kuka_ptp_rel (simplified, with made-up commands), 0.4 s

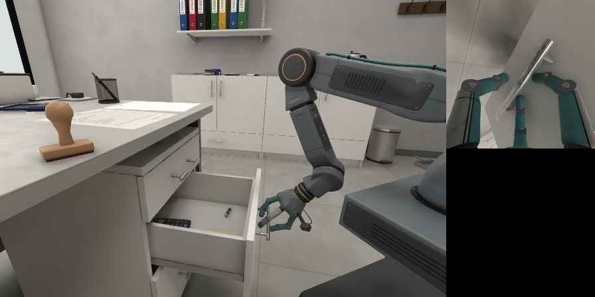R joints -23 70 139 0 -78 6, 395 234 66, 37 52 -77, 44 63 64, 46, tips 0 -31 147, 27 16 147, -26 15 147. Torso joints 228. Camera -91 606 528, 87 -38 -33, -39 -92 1

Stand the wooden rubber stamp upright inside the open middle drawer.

PTP_REL {A1 -1.36, A2 -12.23, A3 5.66, A4 -3.25, A5 17.03, A6 -3.37}
GRIP(56.6)
SET_thumb({thumb_x 0.0, thumb_y -5.7, thumb_z 0.4})
SET_index({index_x 5.5, index_y 2.8, index_z 0.1})
SET_middle({middle_x -5.8, middle_y 3.5, middle_z -0.2})
